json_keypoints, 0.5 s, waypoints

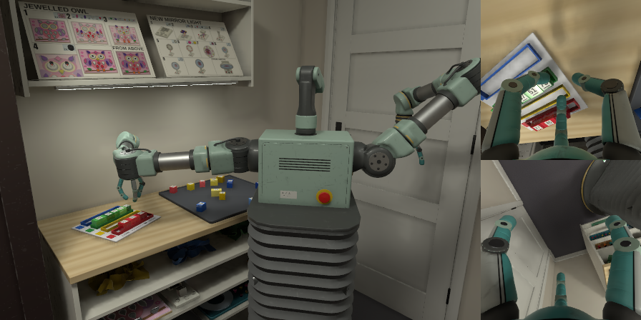R 346 -362 238, 0 0 -100, 0 100 0, 142, tips 0 -82 147, 71 41 147, -71 41 147. L 207 717 69, 0 0 -100, 94 -35 0, 42, tips 0 29 146, 25 -14 146, -26 -14 146. Base. Camera -1050 -6 584, 95 19 -25, 20 -98 -1
{"right": {"points": [346.6, -362.2, 358.2, 346.5, -443.1, 238.1, 346.4, -281.0, 238.2], "thumb": [0.0, -81.8, 146.7], "index": [70.7, 40.8, 146.7], "middle": [-70.7, 40.8, 146.7]}, "left": {"points": [207.1, 717.0, 189.5, 236.4, 705.9, 69.6, 178.5, 727.6, 69.4], "thumb": [0.0, 28.6, 145.9], "index": [25.2, -13.8, 145.8], "middle": [-26.0, -13.6, 145.7]}, "base": [0.0, 0.0, 0.000]}

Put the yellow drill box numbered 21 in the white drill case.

{"right": {"points": [347.1, -362.1, 358.0, 347.0, -442.9, 237.9, 346.9, -280.8, 238.1]}, "left": {"points": [382.2, 608.5, 203.6, 405.5, 585.8, 83.5, 357.9, 631.0, 83.7], "thumb": [0.0, 30.6, 147.0], "index": [27.0, -15.0, 146.7], "middle": [-26.6, -15.8, 146.4]}}
